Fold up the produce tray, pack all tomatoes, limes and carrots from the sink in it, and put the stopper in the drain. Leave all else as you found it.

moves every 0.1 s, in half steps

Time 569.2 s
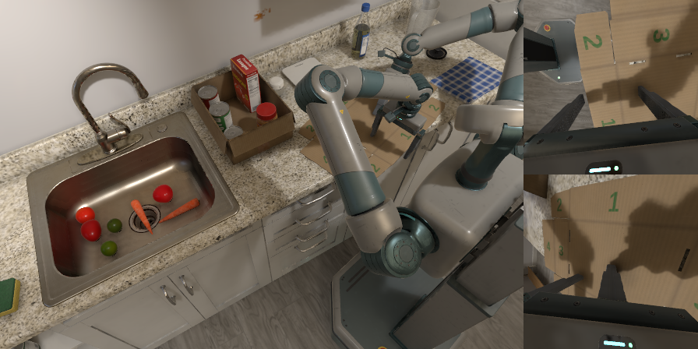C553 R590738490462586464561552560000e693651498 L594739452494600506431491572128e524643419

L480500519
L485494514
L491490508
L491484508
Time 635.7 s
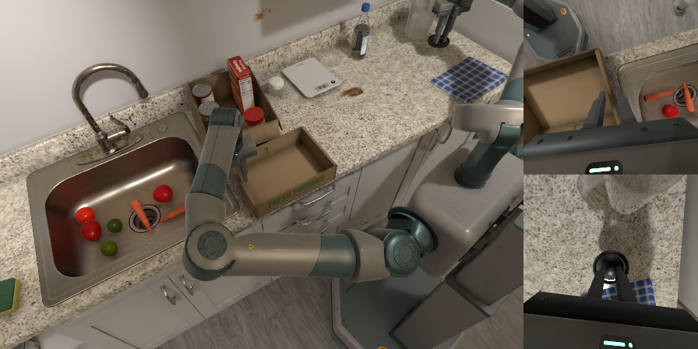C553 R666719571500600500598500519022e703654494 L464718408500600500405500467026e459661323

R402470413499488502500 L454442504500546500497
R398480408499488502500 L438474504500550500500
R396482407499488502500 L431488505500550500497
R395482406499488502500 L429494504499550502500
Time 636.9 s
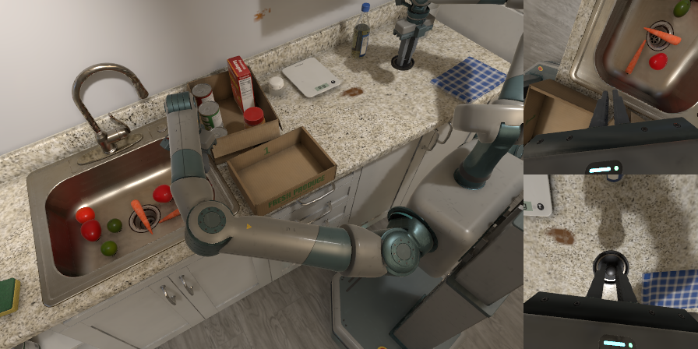C553 R617712528501600501592499538022e693636488 L435715419501600500412501548011e458662337

R432490437499492502500 L460528571502550501497
R456492459 L460526571502550501500
R478496478 L461526572502550501497
R493498492499498502500 L463526573501550503500
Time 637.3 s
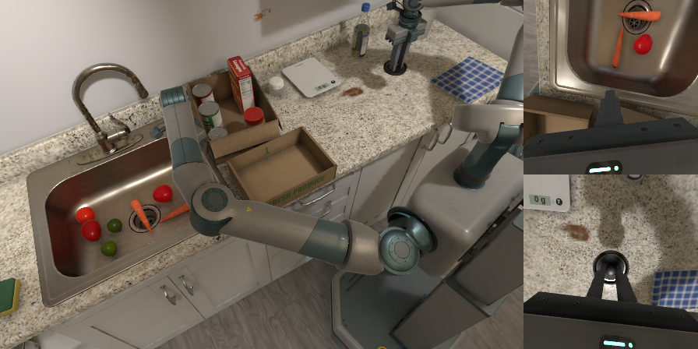C553 R610711522500600500591500541022e688632487 L429719429501600500426501568000e458665350

L466528573501550503500
R501498498 L484536574501548503500
L506544570502542501500
L532536553502530501500
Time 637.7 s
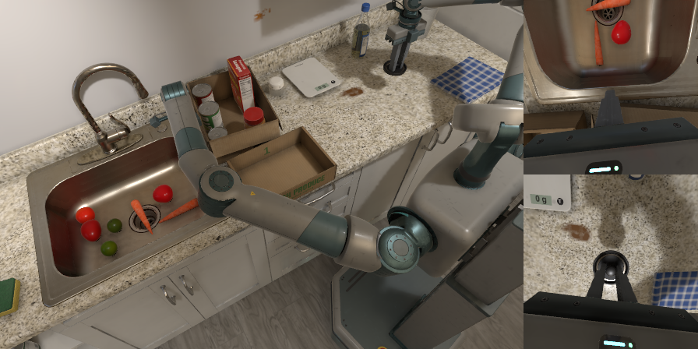C553 R610711522500600500591500541022e688632487 L426726443501600500449500586000e461669364

L549522532
L556506515501508503500
L561502507e499494493
L561502502e499490493
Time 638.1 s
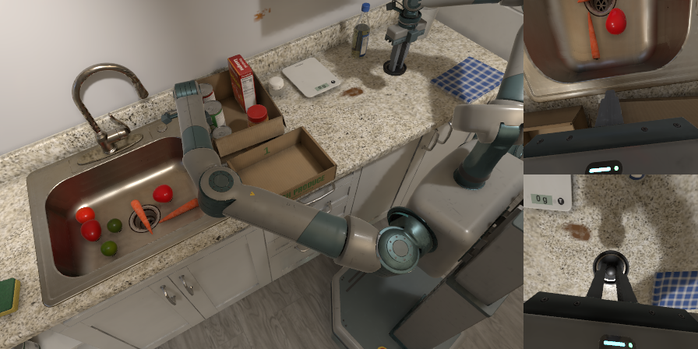C553 R610711522500600500591500541022e687632487 L433727446499600500453499588000e461669365

L561502502
L559502501499500497500
L555500501
L539500499
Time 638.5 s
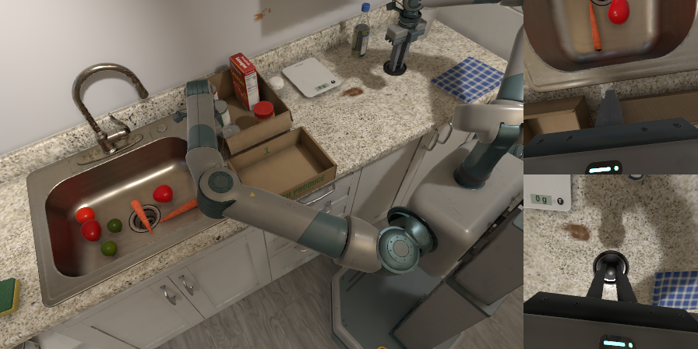C553 R610711522500600500591500541022e688632487 L441728446499600500454500589000e461668363

hold
hold
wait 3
R504498500
R506500501 L507500499
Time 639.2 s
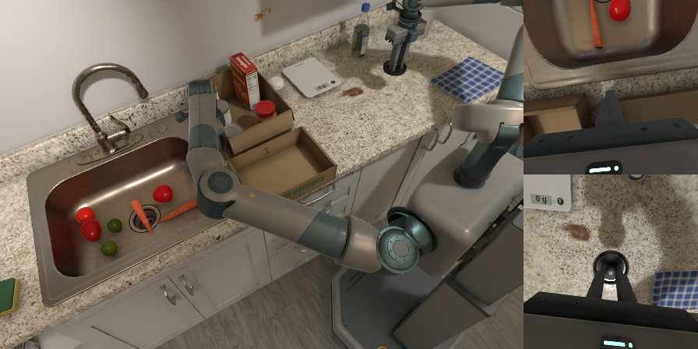C553 R610711522500600500591500541022e688632487 L443728446500600500454500589000e460667363

hold
hold
hold
hold
L490484485500502500500
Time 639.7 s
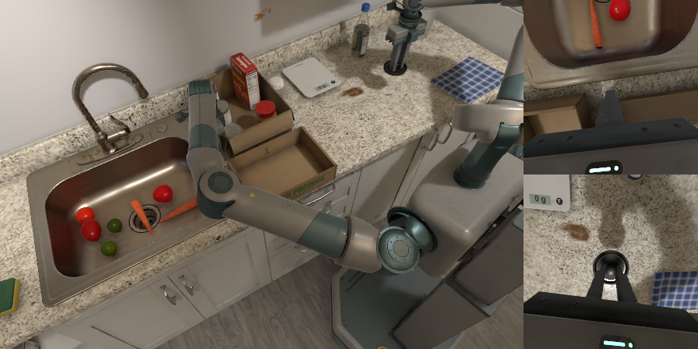C553 R610711522500600500591500541022e688632487 L443728446500600500454500589000e460667363

L472466468502508501500
R504498498 L462446449502518508500
L463434435503528515500
L475432431503536523500
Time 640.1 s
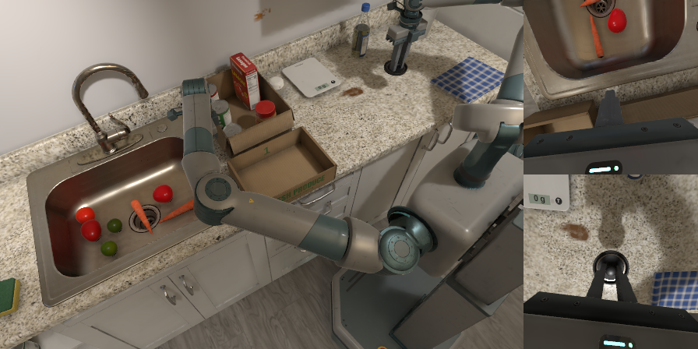C553 R611711522500600500591500541022e688632487 L438720439495600501463497593000e460665357

L483434433503540527510
L490436437503542527500
L491436440502542529510
L496440438503542527500
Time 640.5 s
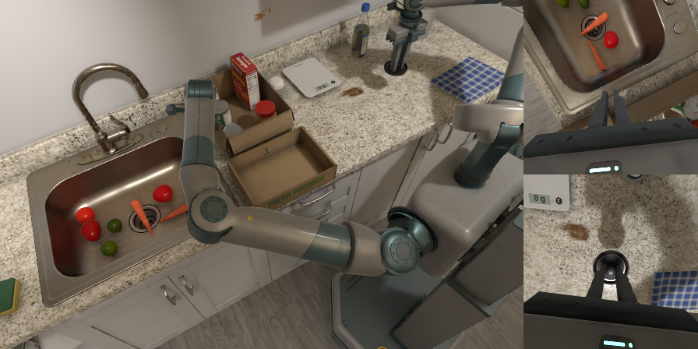C553 R611711522500600500591500541022e688632487 L436711430482598506484492598013e459661343

L500444436503542527507e502488411
L507452431503542527500e503494405
L512460426503542527508
L519470421503542527500
